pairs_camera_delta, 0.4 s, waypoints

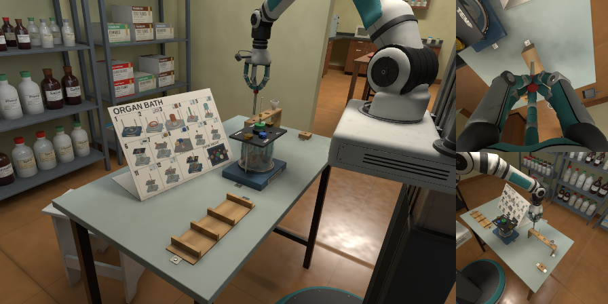R 117 -273 1252, -5 90 43, 40 -38 84, 16, tips 0 -15 146, 15 -5 147, 10 13 146, -9 13 146, -15 -5 147. Base. Camera 552, 5 -90 -43

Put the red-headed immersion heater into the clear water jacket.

position x=-29 y=-23 z=-81 rotation rx=+0.3 ry=-4.6 rz=-2.2 grip=-15 thumb thumb_x=+0 thumb_y=+12 thumb_z=-6 index index_x=-18 index_y=+6 index_z=-11 middle middle_x=-11 middle_y=-14 middle_z=-11 ring ring_x=+10 ring_y=-15 ring_z=-11 little little_x=+18 little_y=+7 little_z=-11
